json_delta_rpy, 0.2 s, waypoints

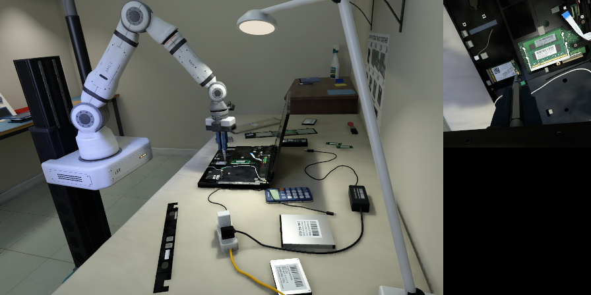R 502 208 94, 1 0 -100, 100 -9 1, 11. Base. Camera 962 -798 505, -39 85 -35, 92 39 -9

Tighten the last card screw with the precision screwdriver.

{"arm": {"position": {"x": 3.7, "y": 0.7, "z": -0.2}, "rotation": {"roll": 0.0, "pitch": 0.0, "yaw": 30.0}, "grip": 0.00}, "base": {"forward": 0.1, "left": 0.0, "turn_left": 0.0}}
